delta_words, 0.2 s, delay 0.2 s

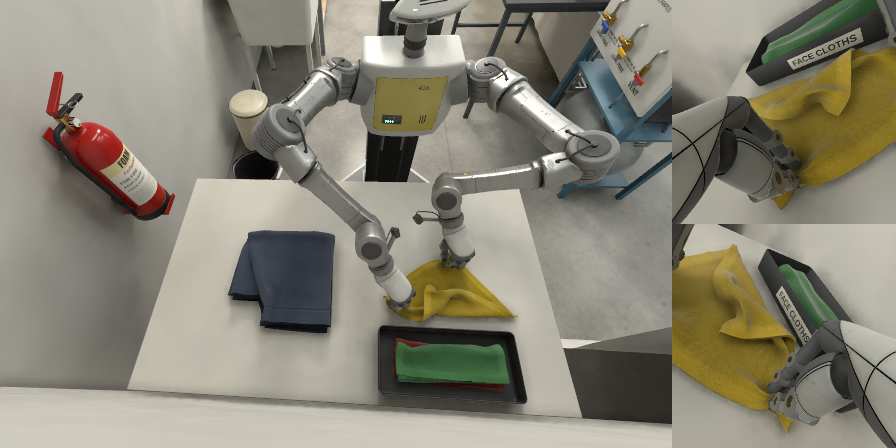R 140 900 256, 2 100 -2, 63 -3 -78, 0, tips 17 39 135, 26 54 136, 6 54 136, -11 52 131. L 301 900 360, 1 100 -2, -47 2 88, 0, tips 16 -38 135, 27 -53 135, 7 -55 136, -11 -51 132. Base. Camera 919, -4 87 49, 100 4 0

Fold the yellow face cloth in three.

R up 15 cw 1t503526490i495485494m499493496r500500500 L right 1 up 15 cw 1t503473489i494513495m499509496r500500500 B500500500
